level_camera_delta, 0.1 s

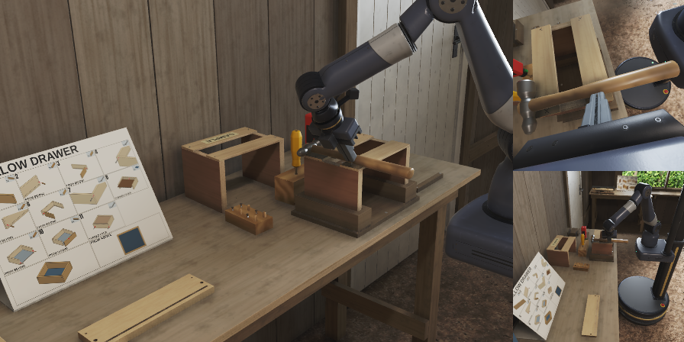R 209 517 1423, 43 82 38, 73 -7 -68, 2. Base. Camera 714, -1 36 93, 100 3 0

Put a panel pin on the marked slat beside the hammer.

R502502501500500500498
